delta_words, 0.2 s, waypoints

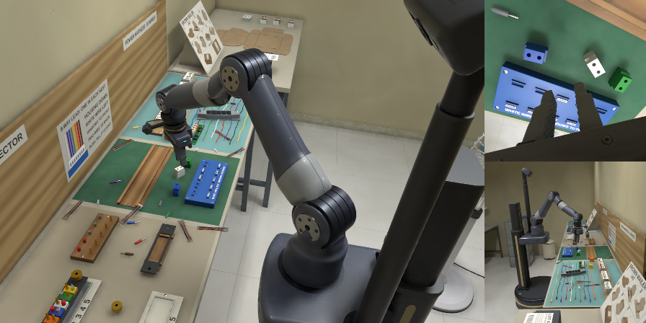R -134 817 1114, 12 99 6, -50 1 86, 24. Base. Camera 922, 4 59 81, 100 -8 0

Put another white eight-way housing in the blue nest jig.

R left 37 up 3 near 25 tipnear 1 ccw 24 tipleft 2 open 3 B500500500
